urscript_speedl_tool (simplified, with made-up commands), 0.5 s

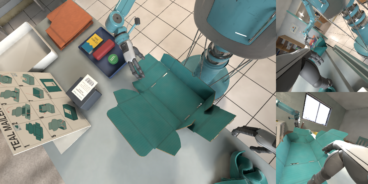R -69 582 308, 47 84 -27, -2 -29 -96, 96, tips 15 -12 123, 21 106 124, 4 106 126. L 309 599 -16, -28 96 -3, 66 17 -73, 61, tips 15 -9 124, 21 -85 125, 4 -85 125. Base. Camera 1463, -15 94 30, 99 15 0

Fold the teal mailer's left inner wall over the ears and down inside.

right: speedl(in_tool([-0.109, -0.020, -0.012, -0.68, 0.41, 0.92]), a=5)
right: rq_move(0)
right: set_thumb([0.000, 0.000, 0.000])
right: set_index([0.000, 0.000, 0.000])
right: set_middle([0.000, 0.000, 0.000])
left: speedl(in_tool([0.000, 0.000, 0.000, 0.00, 0.00, 0.00]), a=5)
left: rq_move(93)
left: set_thumb([0.000, 0.000, 0.000])
left: set_index([0.000, 0.000, 0.000])
left: set_middle([0.000, 0.000, 0.000])
set_base([0.000, 0.000, 0.000])
